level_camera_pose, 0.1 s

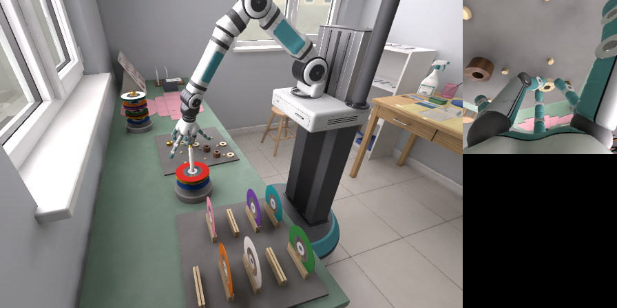R -204 562 953, -20 97 17, -72 -26 64, 37, tips 0 4 140, 110 -36 130, 22 30 147, -24 30 148, -113 -36 129. Base. Camera 606, 1 54 84, 100 -2 0
R449641488480597517428474564037t500500500i500500500m500500500r500500500l500500500 B500500500

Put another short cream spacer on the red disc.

R451630483481597517428474564033t500499500i501500499m497498499r502499500l497499496
